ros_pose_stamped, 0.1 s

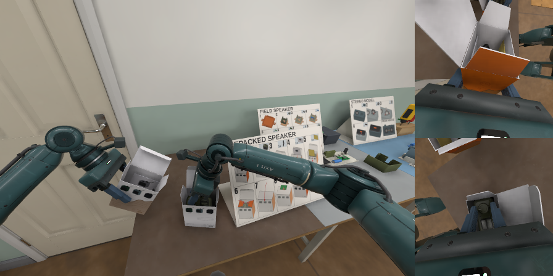R 406 71 122, 1 38 -92, 100 0 1, 30. L 391 259 162, 4 -49 -87, -99 -10 1, 65. Base. Camera 119 6 515, 86 5 -51, 6 -100 0
right_pose: {position: {x: 0.4056, y: 0.0712, z: 0.1220}, orientation: {x: -0.694, y: -0.693, z: -0.139, w: 0.135}}
right_gripper: {position: 0.0300}
left_pose: {position: {x: 0.3913, y: 0.2585, z: 0.1623}, orientation: {x: 0.719, y: -0.646, z: 0.187, w: 0.176}}
left_gripper: {position: 0.0647}
base: {forward: 0.0000, left: 0.0000, turn_left: 0.000}

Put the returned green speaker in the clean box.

right_pose: {position: {x: 0.4052, y: 0.0713, z: 0.1183}, orientation: {x: -0.695, y: -0.693, z: -0.138, w: 0.135}}
right_gripper: {position: 0.0389}
left_pose: {position: {x: 0.3912, y: 0.2585, z: 0.1624}, orientation: {x: 0.719, y: -0.646, z: 0.187, w: 0.176}}
left_gripper: {position: 0.0620}
